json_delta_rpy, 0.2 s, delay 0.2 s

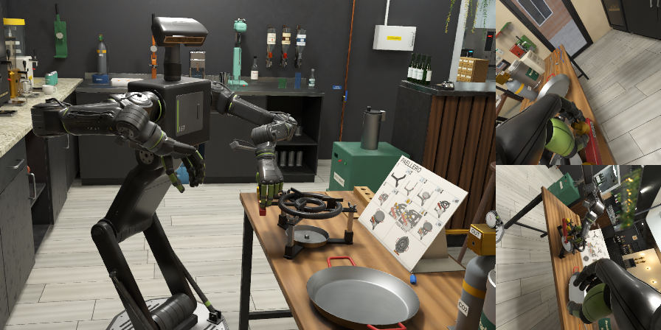R 404 -427 313, 42 2 -91, 15 98 9, 27, tips 15 26 125, 21 68 126, 4 68 125, -13 69 122, -27 70 109. L 457 -78 168, 0 1 -100, -68 73 1, 15, tips 16 -30 124, 24 -62 126, 6 -58 125, -9 -40 63, -21 -39 57. Base. Camera 1130 -1421 734, -46 84 -28, 87 49 5

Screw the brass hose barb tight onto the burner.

{"left": {"position": {"x": 0.3, "y": 0.0, "z": -0.3}, "rotation": {"roll": -0.1, "pitch": 0.4, "yaw": -18.2}, "grip": 0.00, "thumb": {"thumb_x": -1.1, "thumb_y": 1.1, "thumb_z": 0.8}, "ring": {"ring_x": 0.1, "ring_y": 0.0, "ring_z": -2.7}, "little": {"little_x": -0.4, "little_y": 0.2, "little_z": -1.6}}}
